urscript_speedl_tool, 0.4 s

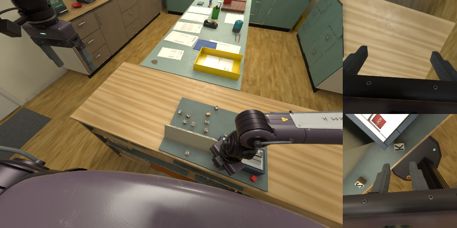R 195 563 128, 0 100 0, 49 0 -87, 33. L -320 265 374, 0 100 0, -98 0 19, 110. Base. Camera 661, 0 83 56, 100 0 0

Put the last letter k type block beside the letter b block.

speedl(in_tool([0.035, 0.003, 0.033, 0.01, -0.01, -0.01]), a=5) # right
rq_move(179) # right
speedl(in_tool([0.000, -0.002, -0.001, 0.00, 0.00, 0.00]), a=5) # left
rq_move(0) # left
set_base([0.000, 0.000, 0.000])
